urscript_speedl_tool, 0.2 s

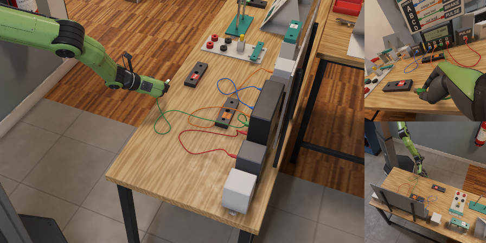R -70 979 1175, 35 62 70, 87 7 -49, 1, tips 17 36 124, 16 58 126, 7 44 63, -10 43 56. Base. Camera 1042, 0 71 71, 100 0 0

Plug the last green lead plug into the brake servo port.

speedl(in_tool([0.002, -0.137, 0.021, 0.22, 0.24, 0.46]), a=5)
rq_move(254)
set_thumb([-0.003, -0.002, 0.006])
set_index([-0.006, 0.005, -0.001])
set_middle([0.000, 0.000, 0.000])
set_ring([0.000, 0.000, 0.000])
set_base([0.000, 0.000, 0.00])
